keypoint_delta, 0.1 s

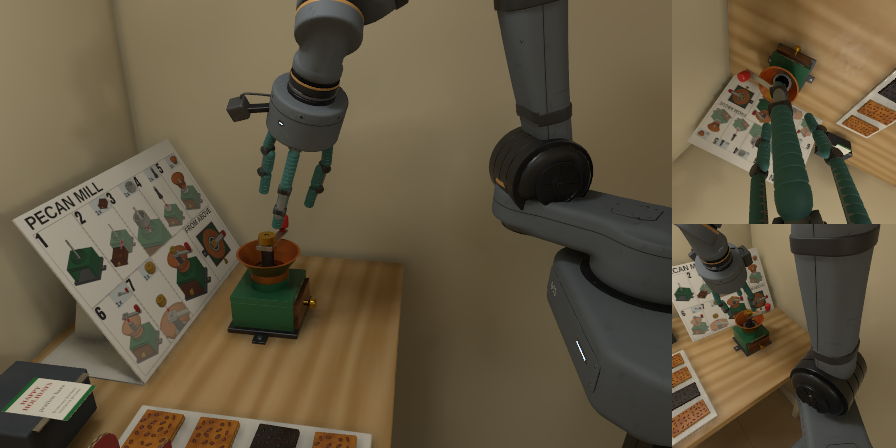R -80 295 717, -25 91 34, 75 40 -52, 70. Camera 544, 0 42 91, 100 0 0

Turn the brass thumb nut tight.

R501499496501500500503500504
